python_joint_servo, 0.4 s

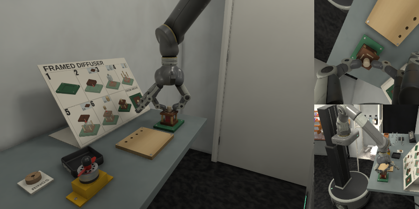R joints 49 46 32 93 -45 58 -64, 595 -260 72, 1 0 -100, 73 69 1, 24, tips 0 -25 158, 30 122 160, 0 22 160, -30 124 157. Torso joints 764. Camera 179 242 306, 66 -68 -31, -73 -69 -2
arm.servo_j([0.850, 0.796, 0.554, 1.628, -0.781, 1.007, -1.119])
arm.gripper.move(0.024)
arm.move_thumb(0.000, -0.025, 0.158)
arm.move_index(0.030, 0.122, 0.160)
arm.move_middle(0.000, 0.022, 0.160)
arm.move_ring(-0.030, 0.124, 0.157)
torso.move(0.764)

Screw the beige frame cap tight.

arm.servo_j([0.860, 0.801, 0.572, 1.629, -0.806, 1.014, -1.243])
arm.gripper.move(0.023)
arm.move_thumb(0.000, -0.024, 0.158)
arm.move_index(0.030, 0.126, 0.156)
